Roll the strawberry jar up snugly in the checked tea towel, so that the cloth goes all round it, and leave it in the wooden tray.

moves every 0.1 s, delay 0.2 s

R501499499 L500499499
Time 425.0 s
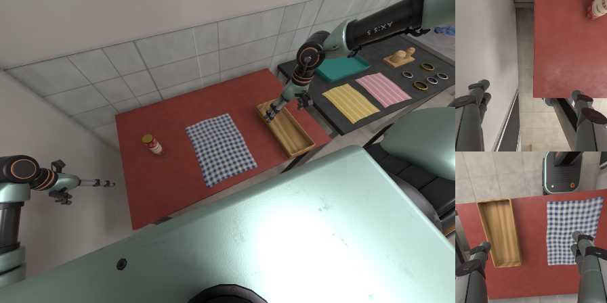C563 R559618352500600500407500463126t500425646i512574647m488574647e604509310 L373644280500600500593500537126t500575645i512426647m488426647e388604204

hold
R499500498500500501500
R497501497500499503500
R494503496500499505500
R492503496499499507500
R489504496499499509500
R487505496500498511500
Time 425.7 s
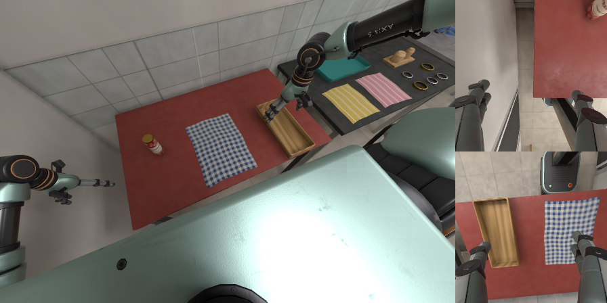C563 R557619351495600500408495462126t500425646i512574647m488574647e606511309 L373644280500600500593500537126t500575645i512426647m488426647e388604204

R484505495500498513500
R482504496500498514500
R480504497501499516500
R479503497502499517500
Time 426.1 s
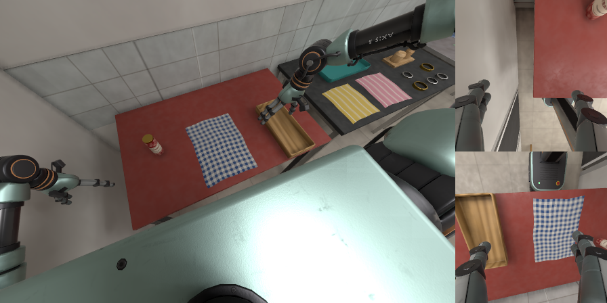C563 R550621350478598498411480460126t500425646i512574647m488574647e611517308 L373644280500600500593500537126t500575645i512426647m488426647e388604204

R477501498503499519500
R476499500505500520500
R477498502506502520500
R478496503507503521500
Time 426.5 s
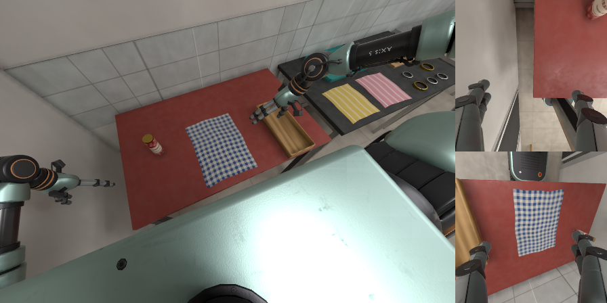C563 R540622350455589501419459457126t500425646i512574647m488574647e617527306 L373644280500600500593500537126t500575645i512426647m488426647e388604204

R480494506508504521500
R481492509509505521500e514534487
R485491511510507520500e511533487
R488491514511510519500e511538483
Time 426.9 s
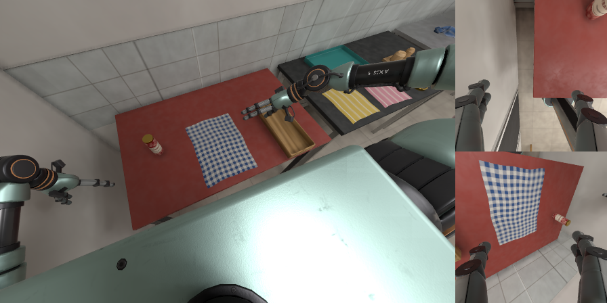C563 R530620353431571512432442456126t500425646i512574647m488574647e624541300 L373644280500600500593500537126t500575645i512426647m488426647e388604204

R492492516511513518500e510543479
R497493517511515517500e507544478
R502495517511516515500e505545475
R508498517510518512500
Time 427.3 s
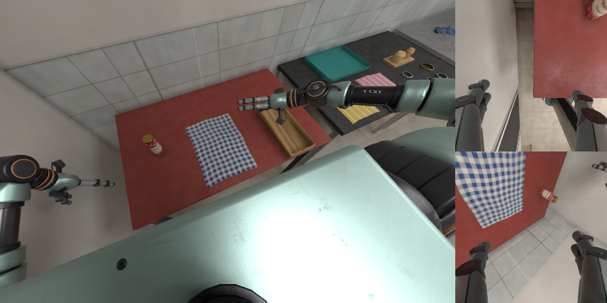C563 R525617360419548533442432455126t500425646i512574647m488574647e628558292 L373644280500600500593500537126t500575645i512426647m488426647e388604204

R512501517509520510500
R516505515507521508500
R519511512505522506500
R522516509503523503500
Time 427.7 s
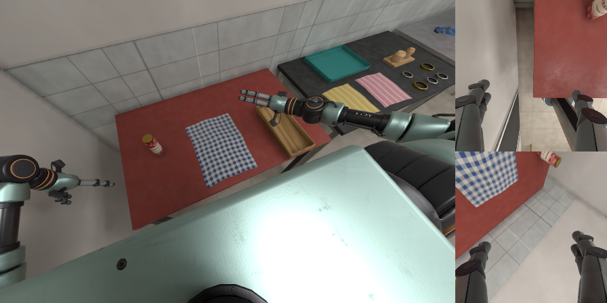C563 R529616369424528559443428461126t500425646i512574647m488574647e628575281 L373644280500600500593500537126t500575645i512426647m488426647e388604204

R523521506501523499500
R525525501498524497500
R527528496495525496500
R527529490492525496500
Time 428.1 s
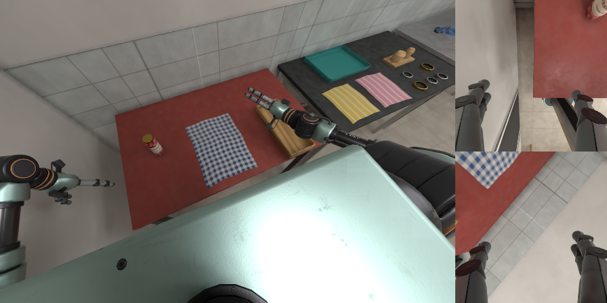C563 R538624373447524581435427479126t500425646i512574647m488574647e622593268 L373644280500600500593500537126t500575645i512426647m488426647e388604204

R524529484488524498500
R521530478484524500500
R516531473482523502500
R511531469481520503500
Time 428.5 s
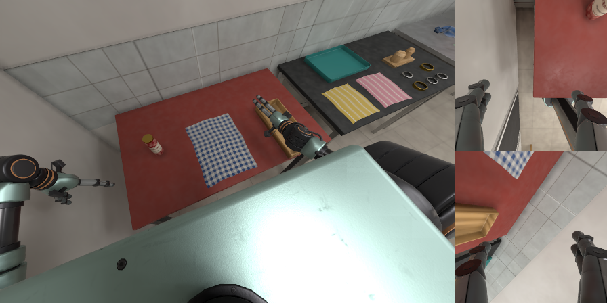C563 R549635370475535590430429508126t500425646i512574647m488574647e615603258 L373644280500600500593500537126t500575645i512426647m488426647e388604204

R506530464479518503500
R502527461479515503500
R497525459479513504500 L501499499
R494523458478511504500
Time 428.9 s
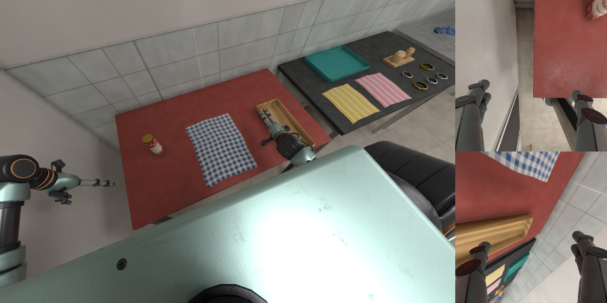C563 R554650355501562578442436551126t500425646i512574647m488574647e600614244 L373644280500600500593500537126t500575645i512426647m488426647e388604204

R491519459479508504500
R488515459480507504500
R486512460481505505500
R485509462482504505500
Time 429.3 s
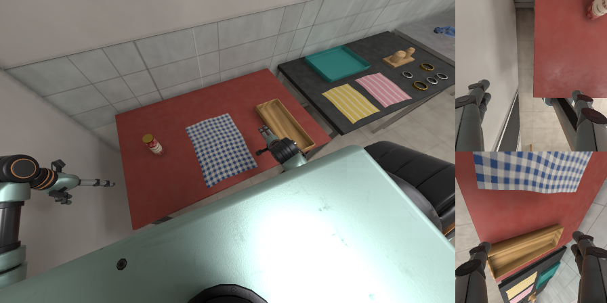C563 R551660338506583556454452575126t500425646i512574647m488574647e587619236 L373644280500600500593500537126t500575645i512426647m488426647e388604204

R486506465484503505500
R486504468485502505500
R486502470486501504500
R487500475488500504500
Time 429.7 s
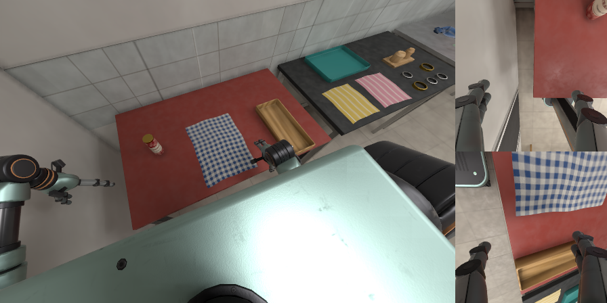C563 R544664322502594534461470587126t500425646i512574647m488574647e578621231 L373644280500600500593500537126t500575645i512426647m488426647e388604205

R489499479490500504500
R491499482492500503500
R493498485494500503500
R496498490496500502500
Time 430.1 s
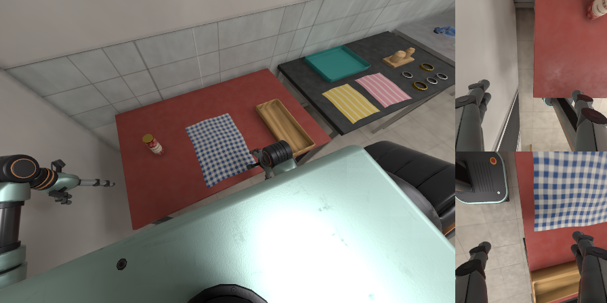C563 R539664311497598518463482591126t500425646i512574647m488574647e571622229 L373644280500600500593500537126t500575645i512426647m488426647e388604205

R498499494497500501500
hold
hold
R501499499
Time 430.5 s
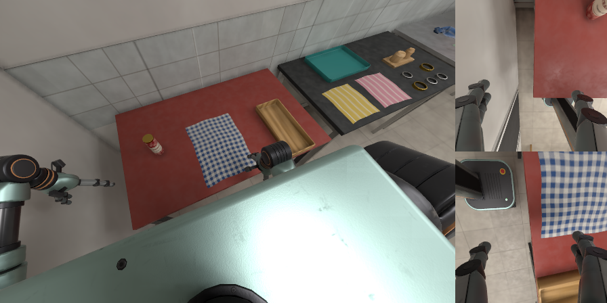C563 R537664308495599513463486592126t500425646i512574647m488574647e569622228 L373644280500600500593500537126t500575645i512426647m488426647e388604205

hold
Rt500502500i500498500m500498500 Lt500497500i500503500m500503500
Rt500511500i500489500m500489500 L501500502501505502500t500496501i500504501m500504501
Rt500512500i500488500m500488500 L500501505503513505500t500499500i500502500m500502500
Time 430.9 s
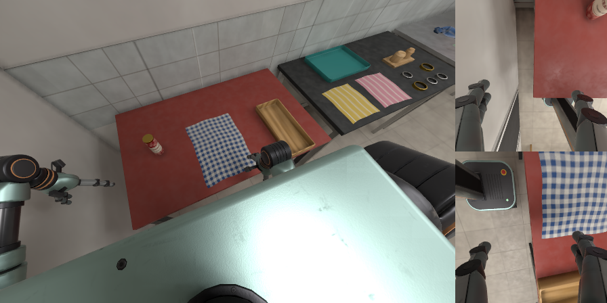C563 R537664308495599513463486592126t500425646i512574647m488574647e569622228 L373644280500600500593500537126t500575645i512426647m488426647e388604204

Rt500511500i500489500m500489500 L498503511506525511500t500495501i500504501m500504501
Rt500508499i500490499m500490499 L495505516509537516500t500499500i500501500m500501500
Rt500506500i500489500m500489500 L495506520509545519500t500495501i500503501m500503501
Rt500505500i500489500m500489500 L494507521507549522500t500502499i500499499m500499499
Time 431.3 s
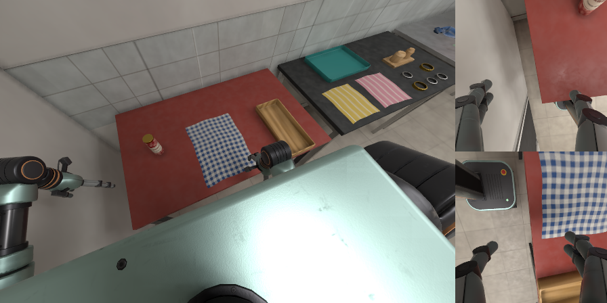C563 R537664308495599513463486592104t500439646i512559647m488559647e569622228 L371646285488599510599511505122t500570646i512431647m488431647e391607203

Rt500506500i500489500m500489500 L494508521503548526500
Rt500507500i500496500m500496500 L494508521499547530500
Rt500508500i500496500m500496500 L495507521496545532500
Ri500499500m500499500 L495507521495545533500
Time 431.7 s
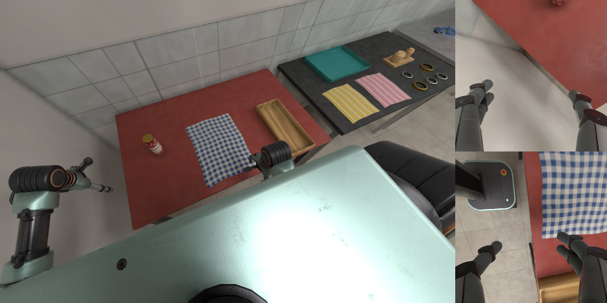C563 R537664308495599513463486592085t500446646i512547647m488547647e569622228 L368649295468590530571544445124t500571646i512430647m488430647e400613201

Rt500502500i500494500m500494500 L494507520493543534500
Rt500499500i500499500m500499500 L493508519491541535500
Rt500501500 L494508518488539537500
Rt500512499i500492499m500492499 L494507518486537539500
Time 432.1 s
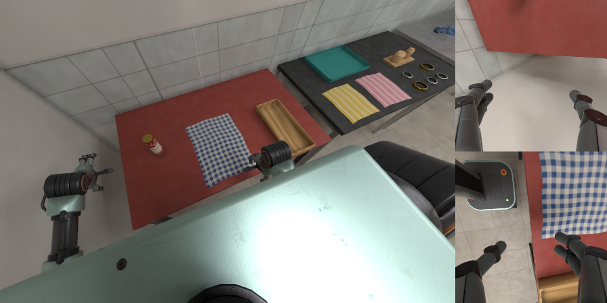C563 R536664308495599513463486592077t500450646i512544647m488544647e568622228 L364652304452574547500554416125t500572645i512430646m488430646e411620200

Rt500502500i500501500m500501500 L495507519485534539500
Rt500504500i500497500m500497500 L495507518485532538500
Rt500497500i500504500m500504500 L496505513488525530500
L497504508492517520500
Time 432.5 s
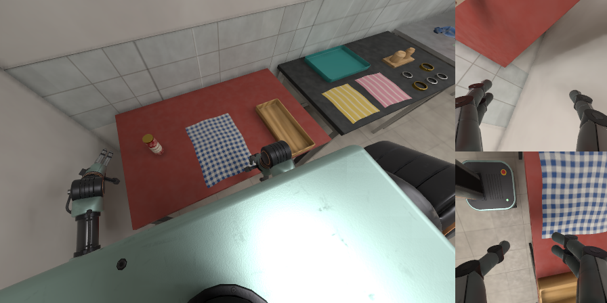C563 R536664308495599513463486592069t500456646i512542647m488542647e568622228 L362655311444558559443525422125t500572645i512430646m488430646e418623201

L498501503496509510500
hold
hold
hold
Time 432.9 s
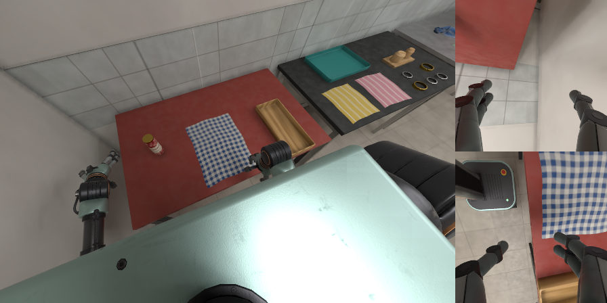C563 R536664308495599513463486592074t500454646i512544646m488544646e569622228 L361656315444550566424500435125t500572645i512430646m488430646e420624201

hold
hold
R501499499 L501498499
hold
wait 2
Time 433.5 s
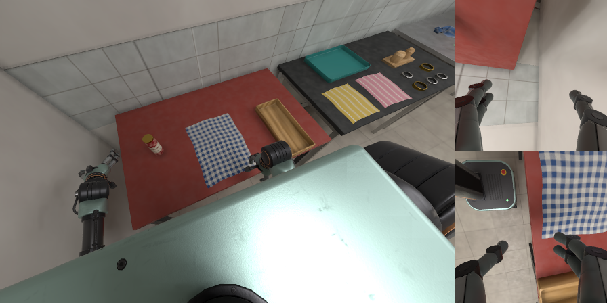C563 R537664308495599513463486592074t500454646i512545646m488545646e569622228 L361656315444550566424500435125t500572645i512430646m488430646e420624201

B497494496
B491482487
B484467476
B478456467
B476450463
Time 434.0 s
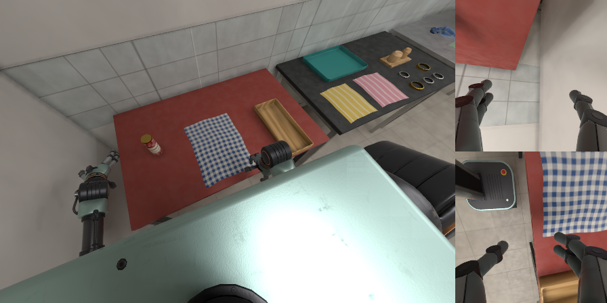C563 R538663307496599513463487592074t500454646i512545646m488545646e575621227 L362657315444551566424501435125t500572645i512430646m488430646e426624202

B475449461
B478455466
B482464472
B489479484
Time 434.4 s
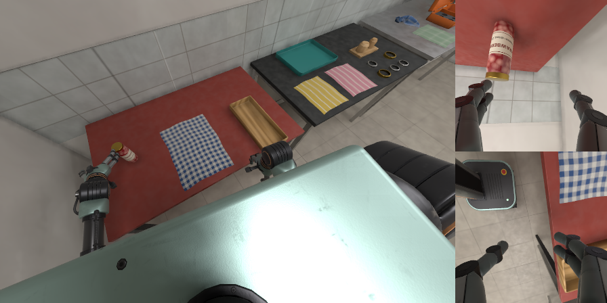C563 R536664307495599513463486592074t500454646i512545646m488545646e569622226 L360655314444550566424500435125t500572645i512430646m488430646e420624201

hold
hold
hold
hold
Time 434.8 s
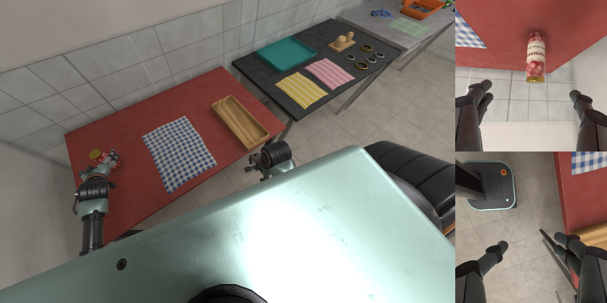C563 R535664308495599513463486592074t500454646i512545646m488545646e566622228 L360655315443550566424500435125t500572645i512430646m488430646e417624201

hold
R505500499
hold
hold
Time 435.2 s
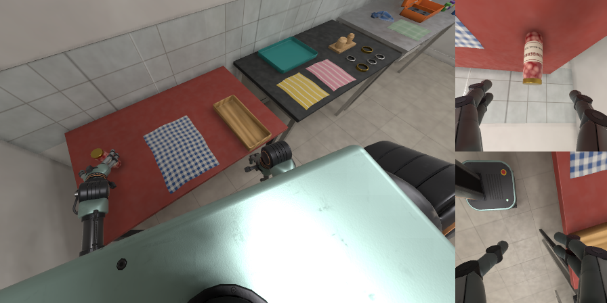C563 R537664307495599513463486592074t500454646i512545646m488545646e569622228 L361656315444550566424500435125t500572645i512430646m488430646e420624201

hold
hold
hold
R501503499e500504500 L502502499e500504500
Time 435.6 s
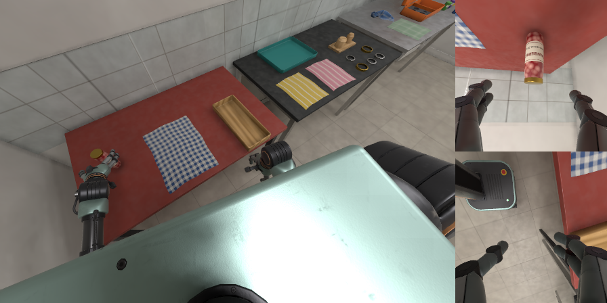C563 R537664307495599513463486592074t500454646i512545646m488545646e569622228 L361656315444550566424500435125t500572645i512430646m488430646e420624201

R501511499e500511500 L501510499e500511500
R501519499e500518500 L501519499e501518500
R501524499e501521499 L500523500e501522501
R501526499e501522499 L500525500e501523501
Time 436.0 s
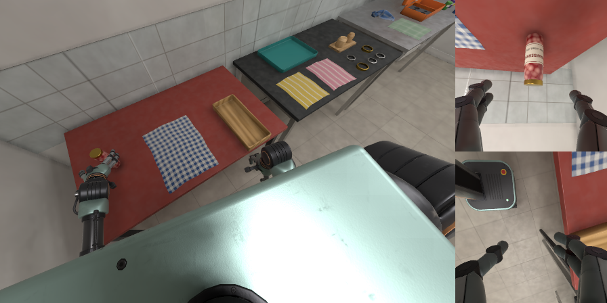C563 R536664307495599513463486592074t500454646i512545646m488545646e569623228 L361656315444550566424500435125t500572645i512430646m488430646e420625201

R500522500e500522500 L501522500e500522500
R500516500e499522501 L501516499e499521499
R501507500e500515501 L501507499e498513499
hold
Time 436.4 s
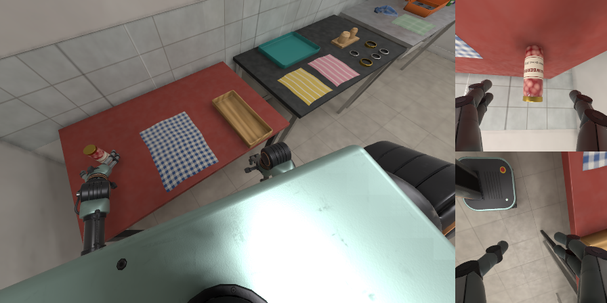C563 R537665307495599513463486592074t500454646i512545646m488545646e569623228 L361657315444550566424500435125t500572645i512430646m488430646e420625201

hold
hold
hold
L492504506t500496500i500504500m500504500
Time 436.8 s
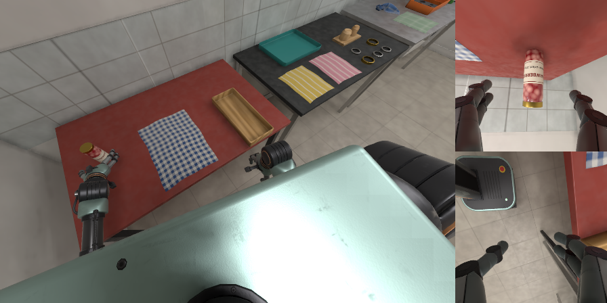C563 R537664308495599513463486592074t500454646i512545646m488545646e569622228 L361656315444550566424500435125t500572645i512430646m488430646e420624201

L483509513t500488500i500512500m500512500
L477513519t500488500i500512500m500512500
L477515521t500490500i500512500m500512500
L480514521t500494500i500512500m500512500
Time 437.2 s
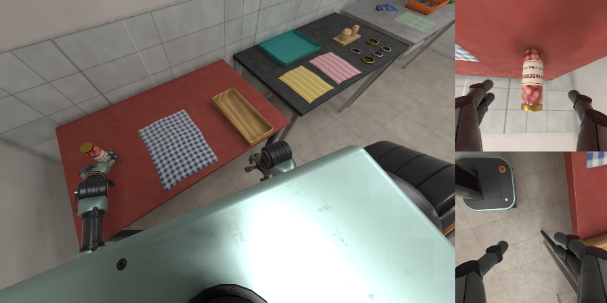C563 R537664308495599513463486592074t500454646i512545646m488545646e569622228 L356659318444550566424500435110t500565646i512437647m488437647e417624208

L484512518t500495500i500512500m500512500
L489509513t500495500i500512500m500512500
L493506509t500494500i500512500m500512500
L496504505t500492500i500512500m500512500
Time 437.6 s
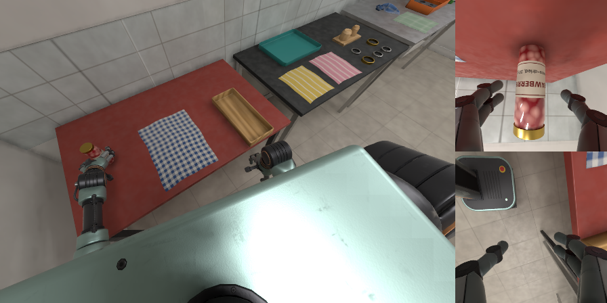C563 R537664307495599513463486592074t500454646i512545646m488545646e569622228 L348665327444550566424500435088t500556646i512451647m488451647e416624218

L497502503t500491500i500512500m500512500
L498501502t500490500i500512500m500512500
L499500502t500491500i500511500m500511500
Lt500491500i500499500m500505500
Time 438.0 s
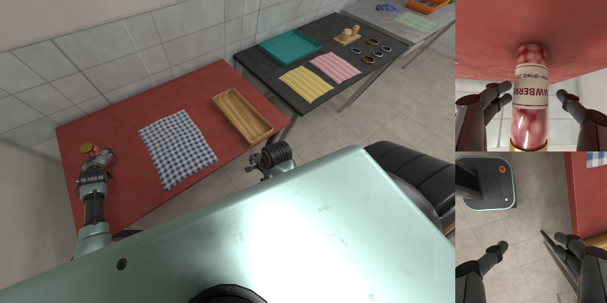C563 R537664307495599513463486592074t500454646i512545646m488545646e569622228 L346667329444550566424500435066t500547646i512464647m488464647e415623222

Lt500489500i500497500m500505500
L500499499t500488500
Lt500495499i500507499m500505499
Lt500486496i500517497m500515496
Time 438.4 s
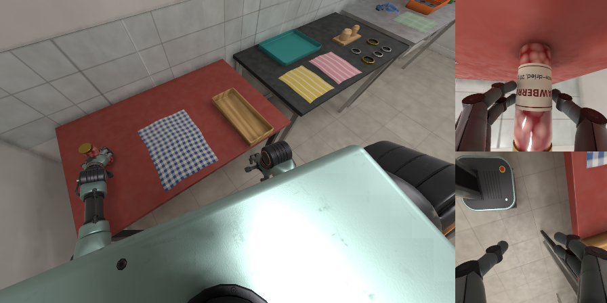C563 R537664307495599513463486592074t500454646i512545646m488545646e569622228 L345667330444550566424500435051t500537646i512467647m488471647e415623222

L501497499t500476492i500525494m500525492
L501493499t500471490i500524493m500526491
L502484499500500499500t500469490i500524493m500526491
L507477499500499497500i500524493
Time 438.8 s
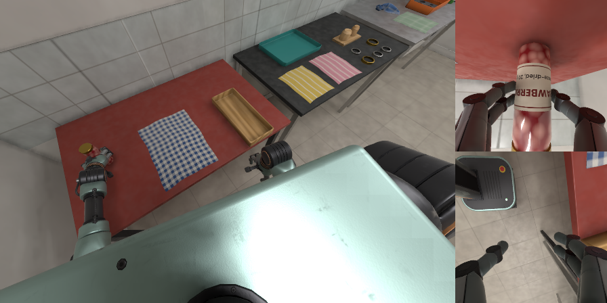C563 R537664307495599513463486592074t500454646i512545646m488545646e569622228 L345667329444550566424500435046t500536645i512471646m488473646e415623221

L520477502499494491500
L534480507498489483500
L549486513496483474500
L558492516495480469500
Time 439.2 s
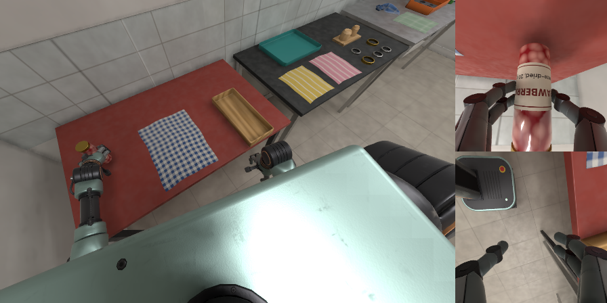C563 R537664307495599513463486592074t500454646i512545646m488545646e570622228 L351660330445556562428506431046t500535645i512471646m488474646e417624223

L562496517495478466500
L562496517495478465500
L561497516495478465500
R500499498 L560497516495478466500
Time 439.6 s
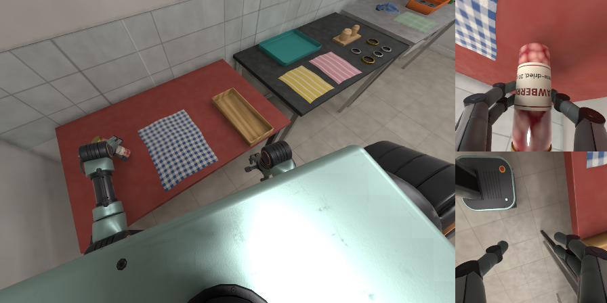C563 R537664307495599513463486592074t500454646i512545646m488545646e569622227 L374658335461581544458527413046t500535645i512471646m488474646e427623239

L560498516494478465500
L560498516494479465500
L560498516495479465500
L560498515495478466500
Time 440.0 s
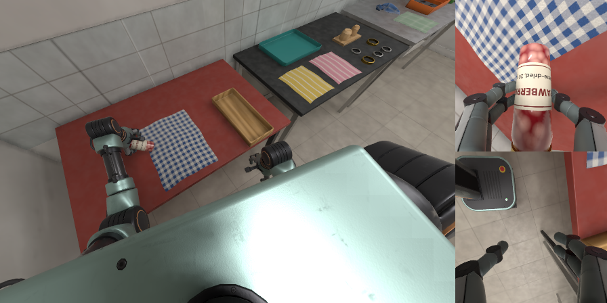C563 R537664307495599513463486592074t500454646i512545646m488545646e569621227 L399658342493595529501530404046t500535645i512471646m488474646e432618254

L558499514495479466500
L555500513495480468500
L541499510497485476500
L527499506498490484500
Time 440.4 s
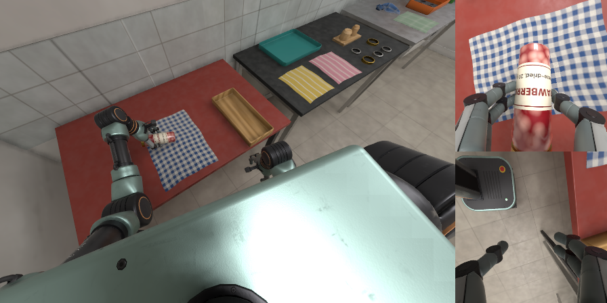C563 R537664307495599513463486592074t500454646i512545646m488545646e569621227 L424658348531592526540512409046t500535645i512471646m488474646e434615259

L513499502499495492500
hold
hold
hold
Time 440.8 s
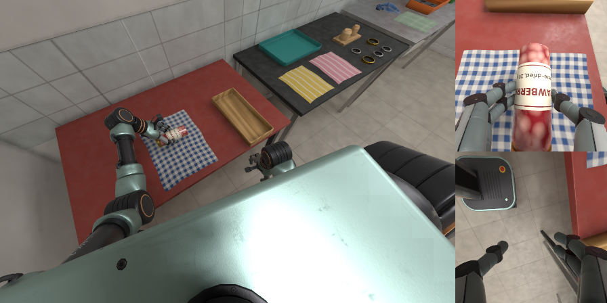C563 R537664307495599513463486592074t500454646i512545646m488545646e569621227 L434658351545585528553500415046t500535645i512471646m488474646e435615259

L500509499
L501520500
L501533500500501499500
L500540501
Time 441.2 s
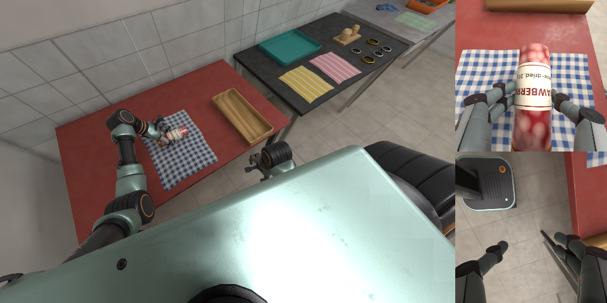C563 R537664307495599513463486592074t500454646i512545646m488545646e569621227 L434662351545585528553500415046t500535645i512471646m488474646e435615259

L500537500
L500528499
L500516499
L500508499
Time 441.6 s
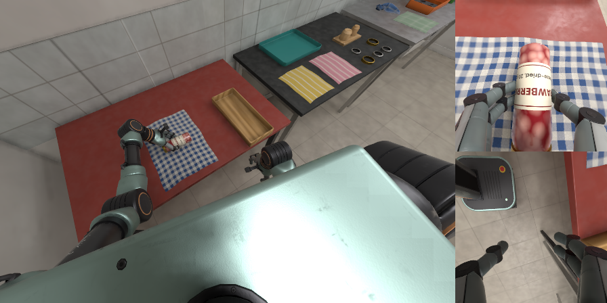C563 R537664307495599513463486592074t500454646i512545646m488545646e569621227 L435677351546584527552499415046t500535645i512471646m488474646e433614261

hold
hold
L500499499
hold
hold
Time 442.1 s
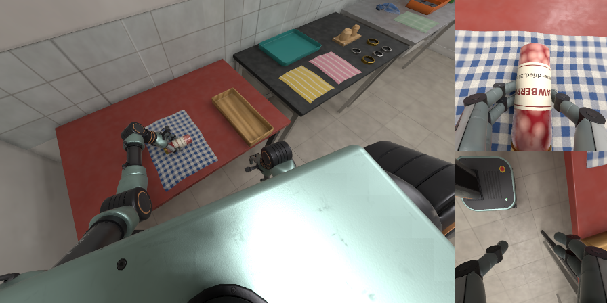C563 R537664307495599513463486592074t500454646i512545646m488545646e569621227 L434679351546585528552500415046t500535645i512471646m488473646e433613261

Lt500477494i500519495m500520494
L500498499t500492499i500507499m500507499
L500497499t500501500i500499500m500499500
L500496499t500502500i500498500m500498500
L499492498t500503500i500497500m500497500
L497487496t500503500i500496500m500496500
L493478492501500501500t500512500i500486500m500483500
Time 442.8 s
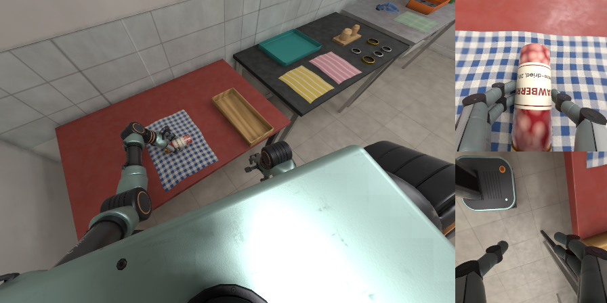C563 R537664307495599513463486592074t500454646i512545646m488545646e569621227 L434678351546585528552500415052t500539645i512469647m488470647e433614261

L491470488501500502500t500511500
L491469478501499504500t500505500m500488500
L492473468502499507500
L493478458504499510500
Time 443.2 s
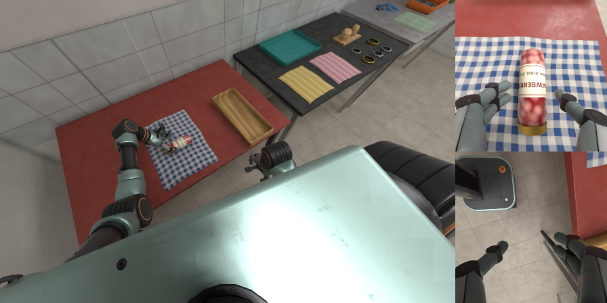C563 R537664307495599513463486592074t500454646i512545646m488545646e569621227 L431669348544585529552502415074t500548646i512458647m488457647e433616257

L493480452504499513500
L493482450504499514500t500499500
L493482450504499514500
L495486460503499511500
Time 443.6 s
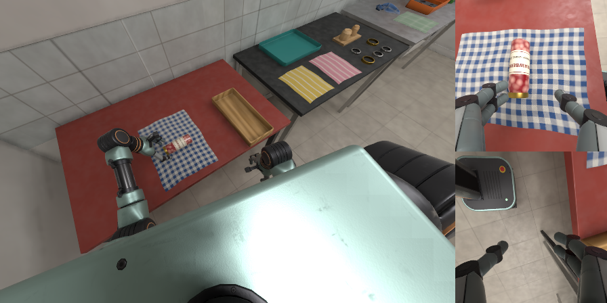C563 R537664307495599513463486592074t500454646i512545646m488545646e569621228 L427659328527590535553517417074t500547646i512455647m488455647e440626236

L497491473502500507500
L499496487501500503500
L499499495
hold
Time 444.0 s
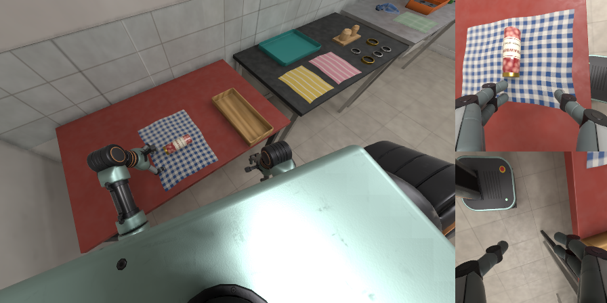C563 R537664307495599513463486592074t500454646i512545646m488545646e569622228 L425655316516591539551526418074t500546646i512455647m488455647e444629225

hold
hold
B503504502
B509512505
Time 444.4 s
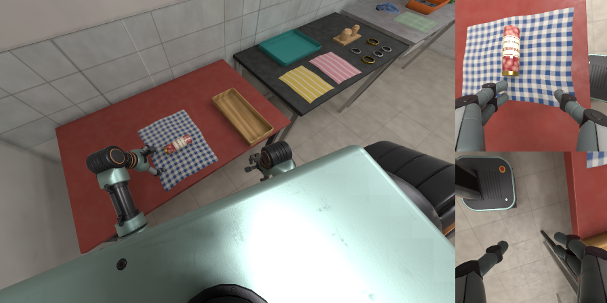C563 R537664307495599513463486592074t500454646i512545646m488545646e569622228 L425655316516591539551526418074t500546646i512455647m488455647e444629224

B516523510
B523534514
B529543518
B534549520
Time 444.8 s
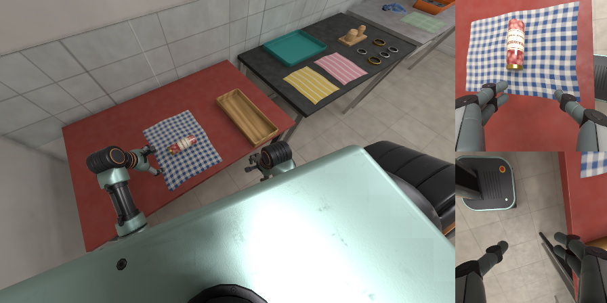C563 R535664307494599513463486592074t500454646i512545646m488545646e566622228 L424654316516591539551526418074t500546646i512455647m488455647e441629225

B537554523
B537555523
B537555524
B535552522
